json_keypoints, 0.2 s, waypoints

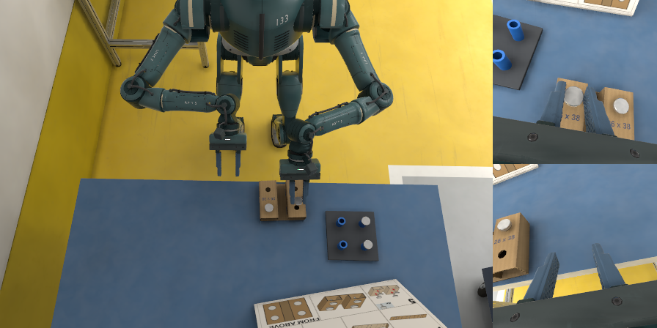R 542 -98 64, 82 0 -58, 0 -100 -1, 45. L 636 112 93, 71 3 -70, 3 -100 0, 25. Base. Camera 956 -18 1162, -37 -2 -93, -2 100 -2
{"right": {"points": [443.4, -98.2, 132.9, 541.6, -65.7, 64.1, 541.5, -130.3, 63.6]}, "left": {"points": [550.5, 109.4, 177.4, 636.6, 90.1, 93.0, 635.2, 134.7, 93.2]}, "base": [0.0, 0.0, 0.000]}

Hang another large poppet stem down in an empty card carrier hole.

{"right": {"points": [443.1, -98.3, 132.7, 541.5, -65.2, 64.2, 541.4, -130.6, 63.7]}, "left": {"points": [559.0, 109.2, 155.7, 645.0, 95.6, 71.4, 643.9, 129.4, 71.6]}, "base": [0.1, 0.3, 0.000]}
